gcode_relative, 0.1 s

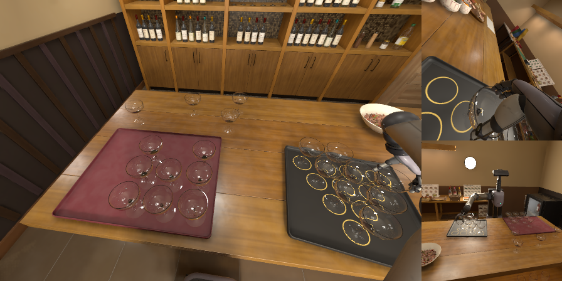R 487 -548 1030, -1 0 -100, -58 -81 0, 81, tips 8 -7 104, 18 88 103, 3 89 103, -11 87 101. Base. Camera 131 8 1498, 68 9 -72, 13 -99 0

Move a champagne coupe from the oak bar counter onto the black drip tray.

G91 G1 X-0.5 Y-0.7 Z1.0
M100 (thumb) 0.1 -2.8 0.0
M100 (index) 0.0 1.7 0.0
M100 (middle) 0.0 1.6 -0.4
M100 (ring) 0.0 1.7 0.0
